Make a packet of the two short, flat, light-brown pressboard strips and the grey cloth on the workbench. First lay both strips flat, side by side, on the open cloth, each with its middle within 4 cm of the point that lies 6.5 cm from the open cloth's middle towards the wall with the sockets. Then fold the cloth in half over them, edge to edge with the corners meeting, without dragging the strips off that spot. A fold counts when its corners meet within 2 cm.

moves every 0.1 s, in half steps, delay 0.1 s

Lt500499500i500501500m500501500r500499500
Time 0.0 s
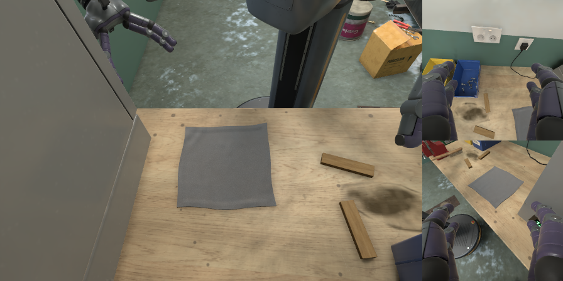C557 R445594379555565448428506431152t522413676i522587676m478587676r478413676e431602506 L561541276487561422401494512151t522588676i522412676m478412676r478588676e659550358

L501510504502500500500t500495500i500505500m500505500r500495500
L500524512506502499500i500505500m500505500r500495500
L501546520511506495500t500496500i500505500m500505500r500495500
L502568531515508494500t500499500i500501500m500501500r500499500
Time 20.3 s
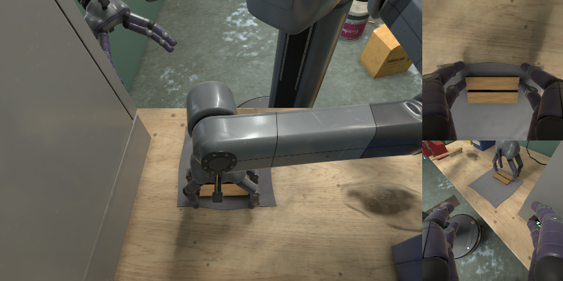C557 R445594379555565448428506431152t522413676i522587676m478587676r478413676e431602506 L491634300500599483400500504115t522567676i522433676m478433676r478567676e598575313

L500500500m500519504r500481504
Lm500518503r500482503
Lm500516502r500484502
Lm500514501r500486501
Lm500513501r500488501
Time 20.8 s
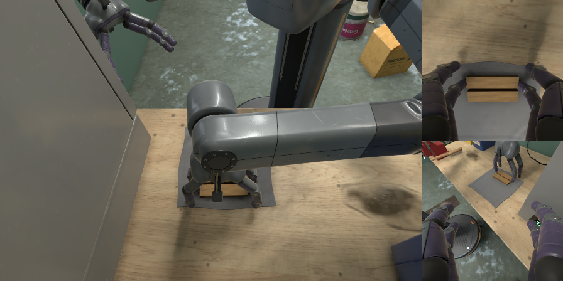C557 R445594379555565448428506431152t522413676i522587676m478587676r478413676e431602506 L491633300499599483400500504132t522576676i522425676m478433678r478567678e598575313

Lm500511501r500489501
Lm500509501r500491501
L500502498m500508500r500493500
L500498498m500506500r500494500
L500492498m500505500r500496500
L500482500m500503500r500497500
L500472502m500502500r500498500
L500458504m500500499r500499499
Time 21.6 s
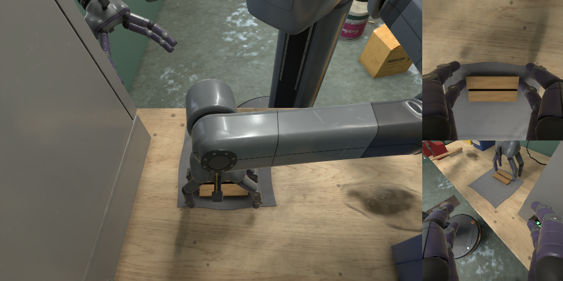C557 R445594378555565448428506431152t522413676i522587676m478587676r478413676e431602506 L491632300499599483400500504132t522576676i522425676m478432678r478568678e597574313

L501450506m500499499r500501499
L499454506m500498499r500502499
L500466504m500497500r500503500
L502484502m500495500r500505500
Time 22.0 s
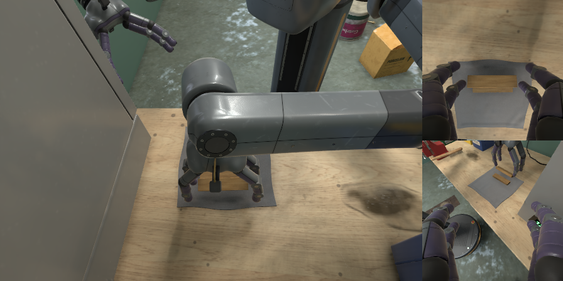C557 R445594379555565448428506431152t522413676i522587676m478587676r478413676e431602506 L491622301499599483400500504132t522576676i522425676m478431677r478569677e597572312

Lm500495500r500505500
L500500500m500497499r500503499
Lm500498499r500502499
hold
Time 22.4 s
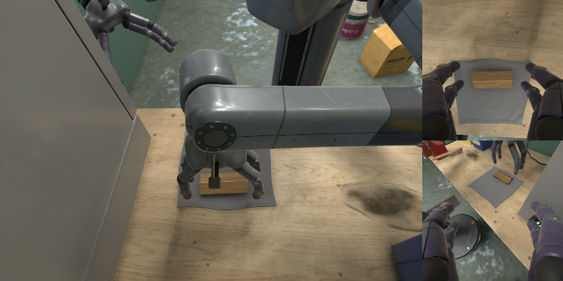C557 R445594379555565448428506431152t522413676i522587676m478587676r478413676e431602506 L491620301499599483400500504132t522576676i522425676m478426677r478575676e596572312

hold
hold
hold
hold
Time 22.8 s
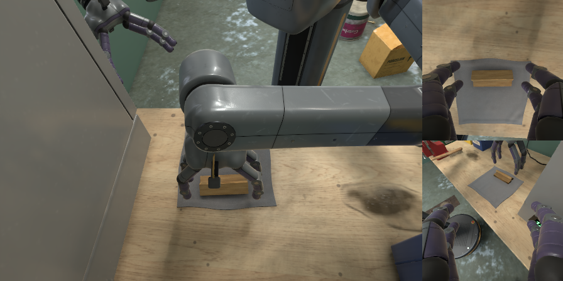C557 R445594379555565448428506431152t522413676i522587676m478587676r478413676e431602506 L491620301500599483400500504132t522576676i522425676m478425676r478576676e596572312

hold
hold
hold
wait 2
Re502496502 L500502500e504490500
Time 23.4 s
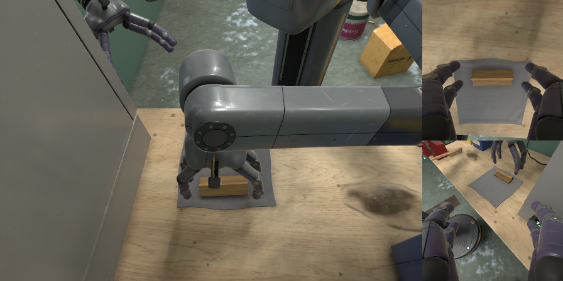C557 R445594379555565448428506431152t522413676i522587676m478587676r478413676e431602506 L491620301500599483400500504132t522576676i522425676m478425676r478576676e596572312

Le502486500
Re503490506 Le504488500
R500502500e505488507 Le504488500
Re505484507 Le504484500
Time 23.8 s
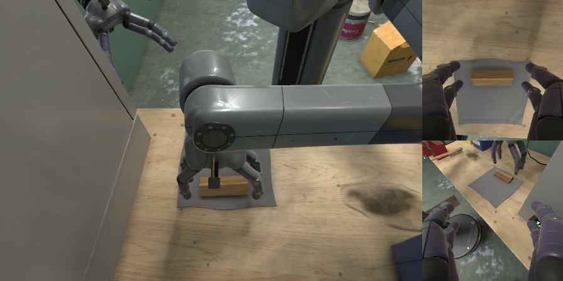C557 R445594379555565448428506431152t522413676i522587676m478587676r478413676e431601507 L491620301500599483400500504132t522576676i522425676m478425676r478576676e597570312

Re505482509 Le504480500
Re507480511 Le504478500
Re509476511 Le504476502
Re509474511 Le504474502
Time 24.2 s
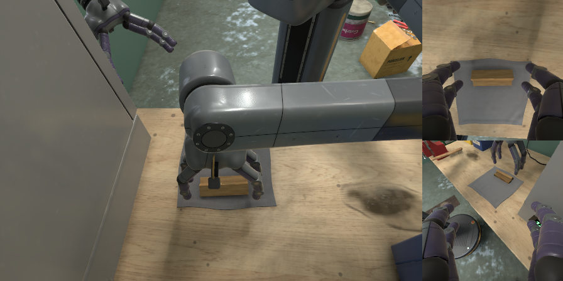C557 R445594378555565448428506431152t522413676i522587676m478587676r478413676e433597508 L491620301500599483400500504132t522576676i522425676m478425676r478576676e597565313

R502502500e509474511 Le504472502
Re509472511 Le504470502
Re509470511 Le504468502
Re509470509 Le504470502
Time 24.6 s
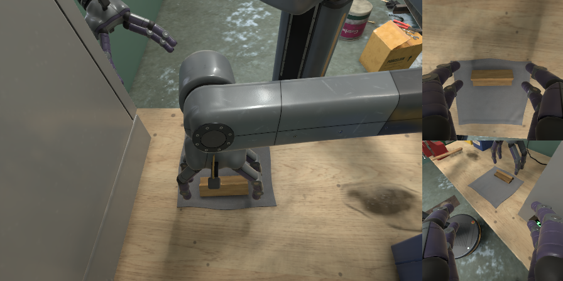C557 R445594379555565448428506431152t522413676i522587676m478587676r478413676e435591511 L491620301500599483400500504132t522576676i522425676m478425676r478576676e598559313

Re509470509 Le502470502
Re509470509 Le502470502
Re509470509 Le502470502
Re509470507 Le502470502
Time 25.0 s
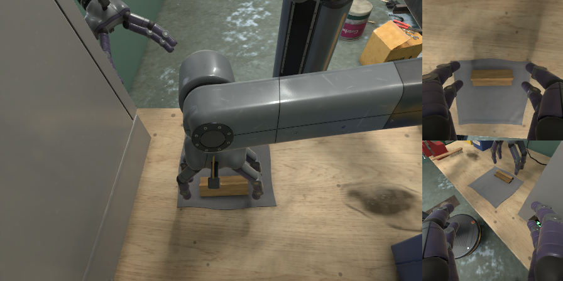C557 R445594378555565448428506431152t522413676i522587676m478587676r478413676e436584512 L491620301500599483400500504132t522576676i522425676m478425676r478576676e598553313

Re509468507 Le500470502
Re509466507 Le500468502
Re509466507 Le500468502
Re509466505 Le500468502
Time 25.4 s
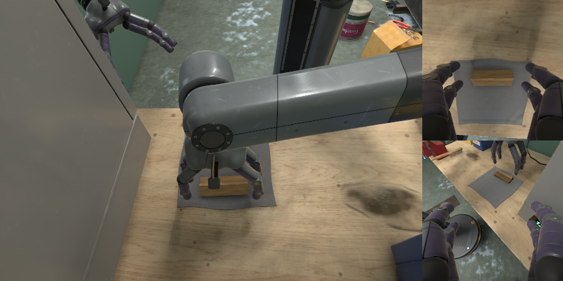C557 R445594378555565448428506431152t522413676i522587676m478587676r478413676e438577514 L491620301500599483400500504132t522576676i522425676m478425676r478576676e597546314

Re509466505 Le498468502
Re507466505 Le498468502
Re507468505 Le498470502
Re508470503 Le498470502
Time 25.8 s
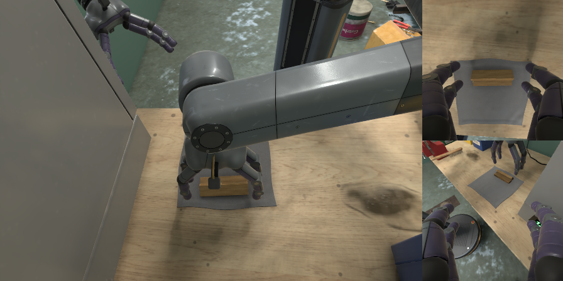C557 R445594378555565448428506431152t522413676i522587676m478587676r478413676e440570515 L491620301500599483400500504132t522576676i522425676m478425676r478576676e596539314

R500498500e508470503 Le498472502
Re508476501 Le498476502
Re506480501 L500498500e500482502
Re504484502 Le500486502
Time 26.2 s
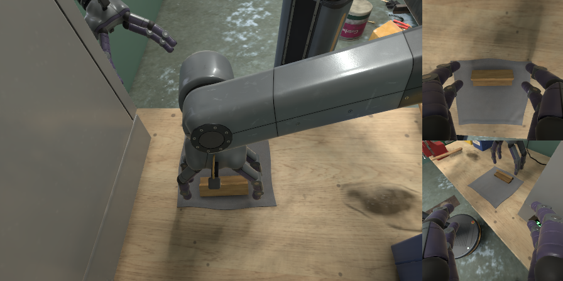C557 R445594378555565448428506431152t522413676i522587676m478587676r478413676e442564515 L491620301500599483400500504132t522576676i522425676m478425676r478576676e595533314

Re502486502 Le500488500
hold
R500498502e502492500 Le500492500
hold
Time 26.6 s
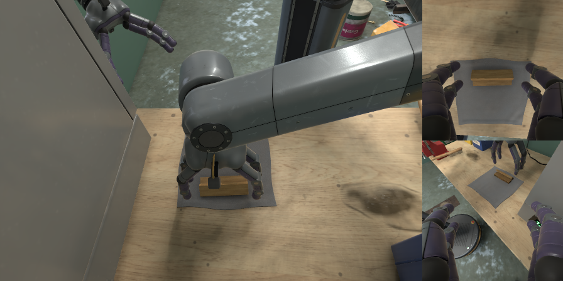C557 R445594379555565448428506431152t522413676i522587676m478587676r478413676e443561516 L491620301500599483400500504132t522576676i522425676m478425676r478576676e595531315

R500498500
hold
hold
R505504495502502502500t500504500i500496500m500496500r500504500 L505498509498502502500t500495500i500504500m500504500r500495500
R510508487504504502500t500512500i500488500m500488500r500512500 L512498520496504501500t500487500i500511500m500512500r500487500
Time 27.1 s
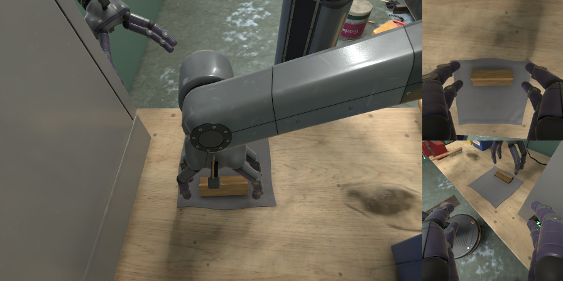C557 R445594379555565448428506431152t522413676i522587676m478587676r478413676e443561516 L491620301500599483400500504132t522576676i522425676m478425676r478576676e595530315

R514510486504504502500t500511500i500489500m500489500r500511500 L519498529494506501500i500511500m500512500r500487500
R514510486503504504500t500509499i500489499m500489499r500511499 L524498533492510503500t500493500i500511500m500512500r500487500
R519516478505506507500t500506500i500489500m500489500r500511500 L527500542490512503500t500496500i500511500m500512500r500487500
R524522471507508509500t500505500i500489500m500489500r500511500 L530500550490512503500t500496500i500512500m500512500r500487500
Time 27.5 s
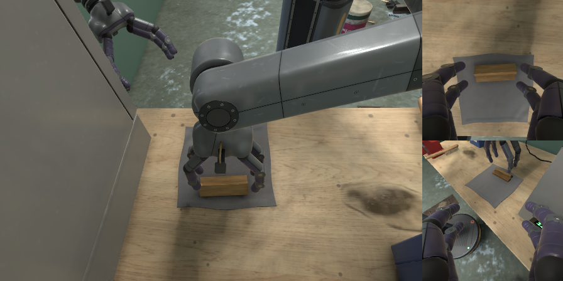C557 R447597376552568448426506433129t522426676i522574676m478574676r478426676e443562514 L495620307497598478400499509107t522563676i522437676m478437676r478561676e599529315

R526526467507510509500t500506500i500488500m500488500r500512500 L533498555490514503500t500494500i500512500m500512500r500488500
R527526465507510509500t500507500i500489500m500489500r500511500 L535498557490514503500t500492500i500512500m500512500r500488500
R527528465509510509500t500508500i500488500m500488500r500512500 L535498559488514502500t500491500i500512500m500512500r500488500
R529528465509512509500t500509500i500488500m500488500r500512500 L535498559488516502500t500491500i500512500m500512500r500488500
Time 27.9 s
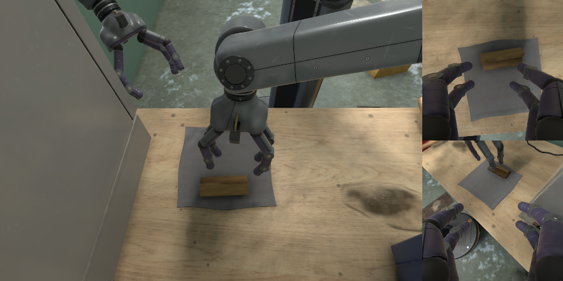C557 R452602369545574449422505438106t522434676i522559676m478559676r478441676e444565508 L501620318492595471402497520086t522556676i522451676m478452676r478546676e607527317

R529528465509512509500t500509500i500488500m500488500r500512500 L533498559488516500500t500489500i500512500m500512500r500489500
R529528463509512509500t500509500i500488500m500488500r500512500 L533498559490514501500t500488500i500511500m500505500r500495500
R529528465509512509500t500509500i500488500m500488500r500512500 L533498561490514503500t500488500i500506500m500505500r500496500
R530526468509510511500t500509500i500488500m500488500r500512500 L533498559488514502500t500488500i500504500m500504500
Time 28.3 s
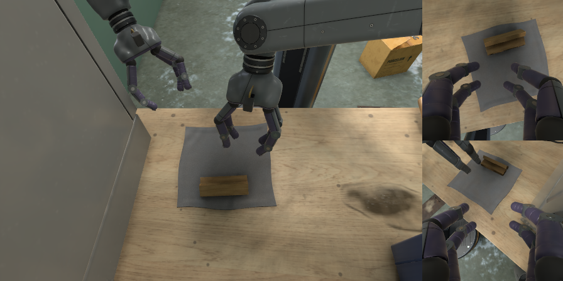C557 R458609361536580452416504445080t522445676i522545676m478545676r478456676e446569500 L509619330486592464405498531057t522542676i522466676m478466676r478533676e612525318

R528524467507510511500t500512500i500494500m500494500r500506500 L529496556488514502500t500495499i500509498m500511498r500490498
R526524469507510509500t500512500i500495500m500495500r500505500 L528498554490514503500t500497500i500501500m500502500r500499500
R521522476507508507500t500512500i500496500m500496500r500504500 L525498545492510503500t500494499i500506499m500506499r500494499
R516514482505506505500t500502499i500495499m500495499r500505499 L521498539492508501500t500498500i500496501m500497501r500503501
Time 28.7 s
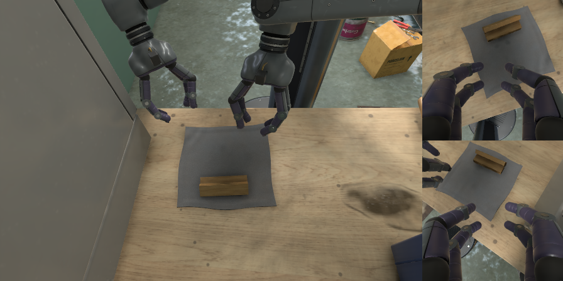C557 R464615354527585454412502452056t522460676i522534676m478534676r478466676e448572491 L515619343479588458409498541040t522533676i522473675m478473675r478527675e615525319

R512512485503506504500t500508498i500484496m500484496r500516496 L516498530494508501500m500497501r500503501
R509510489503504504500t500502500i500498500m500498500r500502500 L511498524496506501500
R507506493t500509499i500491498m500491498r500509498 L508498513
R502502496500502502500t500501501i500507502m500507502r500493502
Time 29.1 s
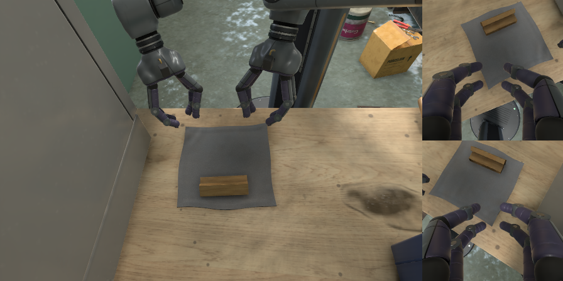C557 R467618350522587457410500455036t522468675i522523674m478523674r478477674e450574486 L519618349476586455411499546041t522530676i522470676m478470676r478530676e617526320

R500500500
hold
hold
hold
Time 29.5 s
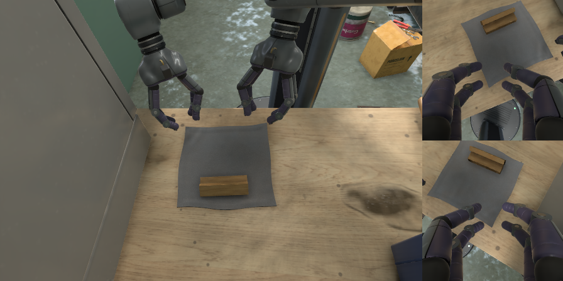C557 R467618350521588456410500456041t522469676i522529676m478529676r478471676e450574486 L519618350476586455411499547042t522530676i522469676m478470676r478530676e617526320

L497500494502500498500t500509500i500492500m500491500r500509500
L492500487504498499500t500517500i500483500m500483500r500517500
L487500476506494499500t500523500i500477500m500476500r500524500
L482502467510490497500t500525501i500474500m500474500r500526500
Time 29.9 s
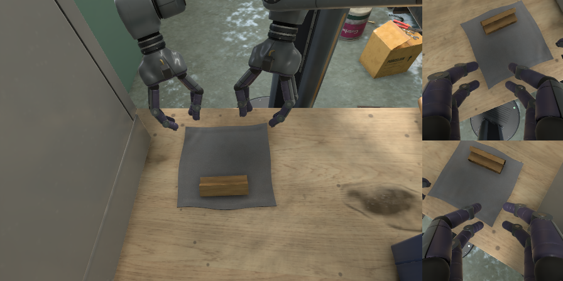C557 R467618350521588456410500456042t522469676i522530676m478530676r478470676e450574486 L518618348477587456411499546066t522543676i522458676m478458676r478542676e617526320

L477502459513488496500t500524500i500473499m500473499r500527499
L474500452515488496500t500521500i500474499m500474499r500526499
L470500448517488496500t500514499
L470500448519486496500t500510500r500508500e487490492
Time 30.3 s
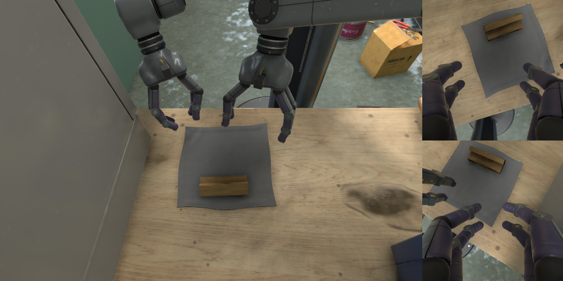C557 R467618350521588456410500456042t522469676i522530676m478530676r478470676e450574486 L513618339483591463407498537130t522574676i522424676m478424676r478576676e615525319

L471500446519486496500t500506500m500498500
L471500446516486498500
L470502448517486496500t500499500
L470502448517486496500
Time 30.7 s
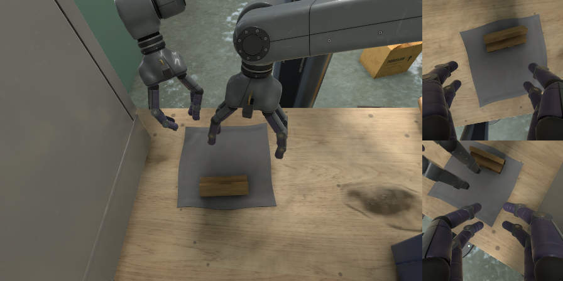C557 R467618350521588456410500456042t522469676i522530676m478530676r478470676e450574486 L507619328489596474404497527142t522582676i522420676m478420676r478580676e612524318

L471502446517486496500
L471500446516486498500
L471502446516486498500
L471502446517486496500
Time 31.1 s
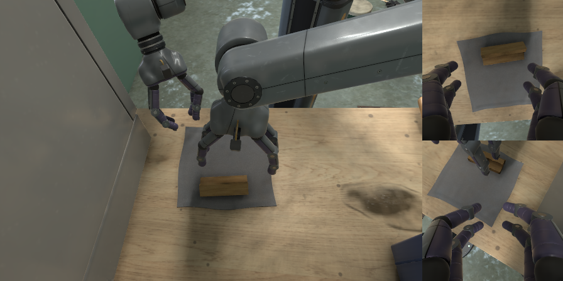C557 R467618350521588456410500456042t522469676i522530676m478530676r478470676e450574486 L500619316495599486401497516141t522580676i522420676m478420676r478580676e607526316

L472500448517486496500
L474500450516488498500
L477502457512488498500
L482502466510490497500
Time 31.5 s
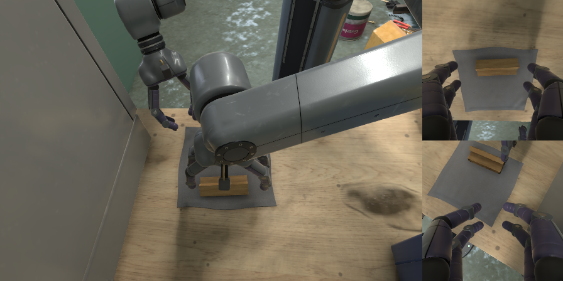C557 R467618350521588456410500456042t522469676i522530676m478530676r478470676e450574486 L494620305498600498400499505141t522580676i522420676m478420676r478580676e599529315

L487502476508494499500
L490500483504496500500
L495500491
L498498498500498500500
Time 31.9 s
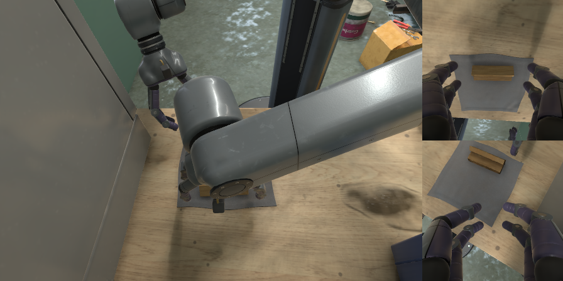C557 R467618350521588456410500456042t522469676i522530676m478530676r478470676e450574486 L492620301500600504400500501141t522580676i522420676m478420676r478580676e594531315

hold
hold
L502514500t500497500i500503500m500503500r500497500
L502528500t500495501i500508502m500508502r500493502
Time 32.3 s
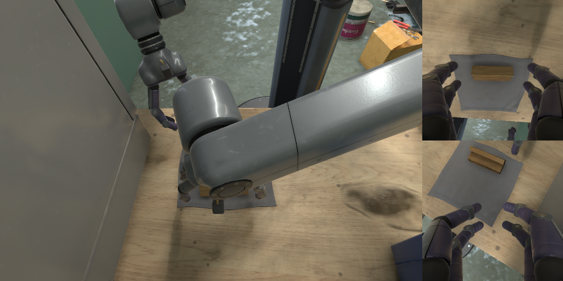C557 R467618350521588456410500456042t522469676i522530676m478530676r478470676e450574486 L492620301500600504400500500140t522580676i522420676m478420676r478580676e594531315

L500540500t500498500i500502500m500502500r500498500
L500544500t500496501i500508502m500507502r500493502
L500538500t500501499i500498499m500498499r500502499
L500528500t500498501i500505501m500506501r500495501
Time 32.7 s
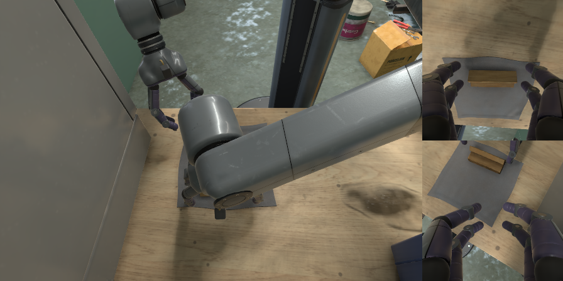C557 R467618350521588456410500456042t522469676i522530676m478530676r478470676e450574486 L492629301500600504400500500129t522575677i522427677m478426677r478574677e593534315

L502520500t500502499i500496499m500496499r500503499
L502518500r500503499
L500510500
hold
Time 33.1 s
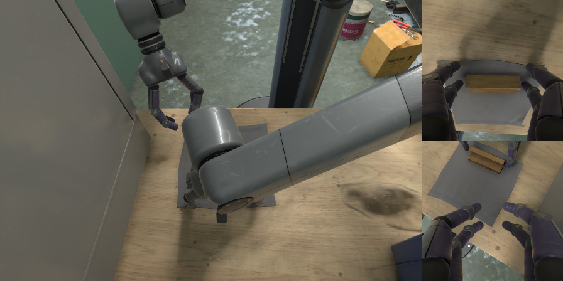C557 R467618350521588456410500456042t522469676i522530676m478530676r478470676e450574486 L492633300500600504400500500133t522577676i522424676m478424677r478576677e592536316

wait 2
Lt500494500i500503500m500503500r500497500
Lt500487500i500511500m500511500r500489500
Li500511500r500489500
Lt500497501i500499500m500499500r500501500
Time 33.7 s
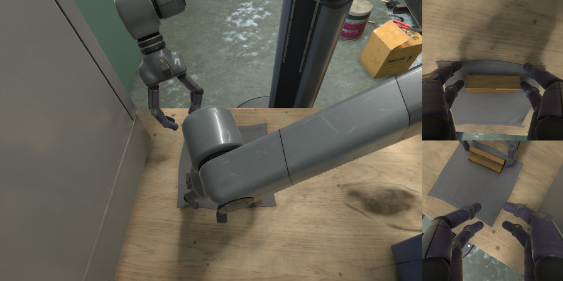C557 R467618350521588456410500456042t522469676i522530676m478530676r478470676e450574486 L492633300500600504400500500118t522567676i522431676m478430676r478570676e592536316

Lt500500501i500505501m500506501r500494501
Lt500491501i500519501m500520501r500480501
Lt500481500i500533499m500533499r500466499
Lt500482499i500528498m500533499r500466499
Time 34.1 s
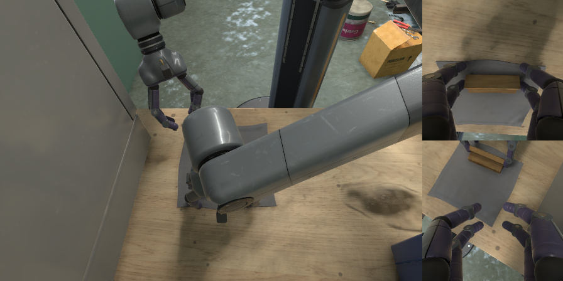C557 R467618350521588456410500456042t522469676i522530676m478530676r478470676e450574486 L492633300500600504400500500097t522560677i522444677m478433677r478567676e592536316

Lt500491500i500514499m500530500r500469500
Lt500514499i500476500m500503499r500496499
Lm500504499
Lt500512499m500505499r500495499
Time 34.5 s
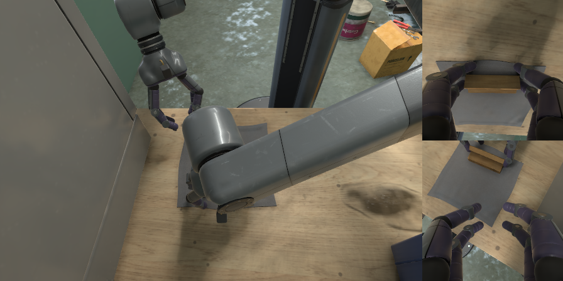C557 R467618350521588456410500456042t522469676i522530676m478530676r478470676e450574486 L492634300500600504400500500087t522556677i522450677m478432676r478567676e592536316

Lm500507500r500493500
hold
Lm500508501r500492501
Lm500509501r500491501
Lm500510501r500490501
Lr500489501
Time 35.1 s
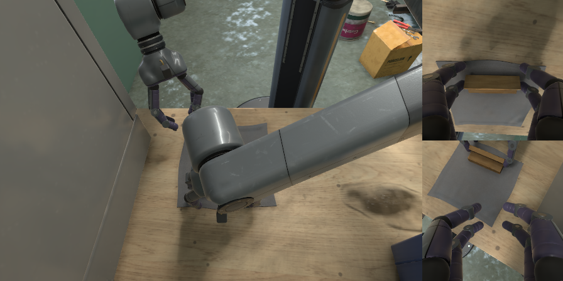C557 R467618350521588456410500456042t522469676i522530676m478530676r478470676e450574486 L492634300500600504400500500107t522563676i522437676m478433675r478567675e592536316

Lm500511501
Lm500512501r500488502
Lr500487502
Lm500513501r500486502
Lm500514501
Lr500485501
Lm500515501
Lm500516502r500484501
L500494500496500500500m500517502r500483501
L498488498490500499500
L498486498482500500500m500518501r500482500
